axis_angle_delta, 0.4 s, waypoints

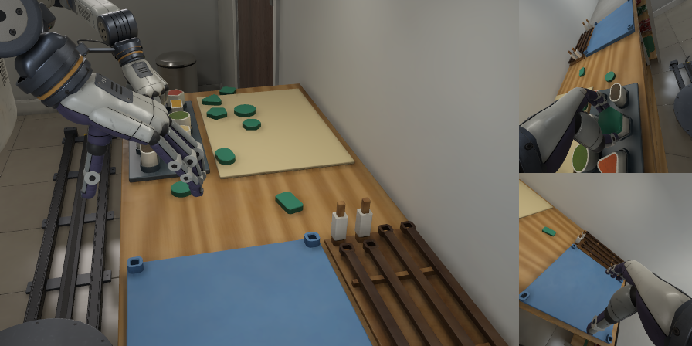R 371 -414 273, 0 0 -100, 100 0 0, 96, tips 15 -12 123, 21 106 124, 4 106 125, -13 107 122, -28 104 102. L 371 170 80, 0 0 -100, -50 87 0, 49, tips 16 -15 124, 24 -79 125, 6 -79 125, -10 -42 56, -22 -42 51. Base. Camera 397 -931 582, 18 84 -51, 98 -21 -1

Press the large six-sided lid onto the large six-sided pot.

right position: 0.0 0.0 0.0
left position: 0.1 0.0 -1.1; rotation: -1.00 0.03 0.01 0.5; gripper: 3.4; thumb: 0.4 -4.2 -1.4; index: -0.2 2.3 -0.5; middle: -0.1 2.2 -0.7; ring: 0.0 0.0 0.0; little: 0.1 0.0 0.1
base: 0.0 0.0 0.0
